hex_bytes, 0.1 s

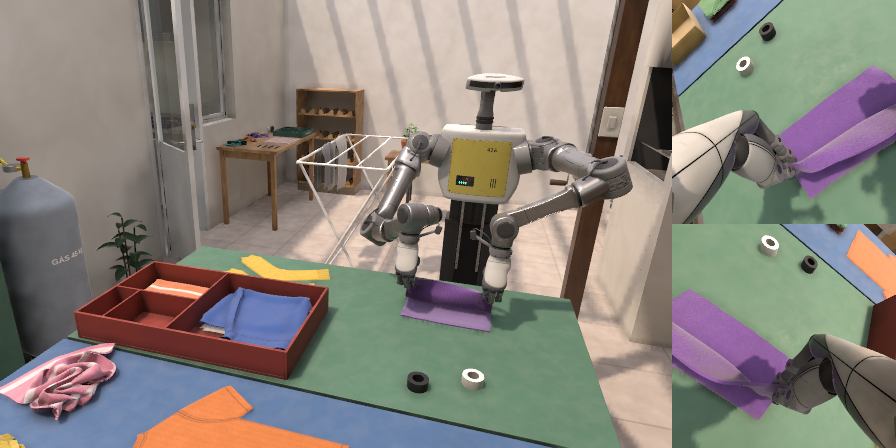R 261 705 1393, 15 88 44, -30 47 -83, 0, tips 17 40 135, 26 54 136, 9 54 137, -11 51 132. L 490 707 1312, 16 88 45, 30 -48 83, 0, tips 17 -42 135, 27 -56 136, 6 -56 135, -12 -51 132. Base. Camera 1595, 1 34 94, 100 -2 0

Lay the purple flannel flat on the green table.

80283580789A7FB801FFE8008008008008008008008008008008008007F47CD8087658087F1FFF800800800800800800800800800800800800800800800
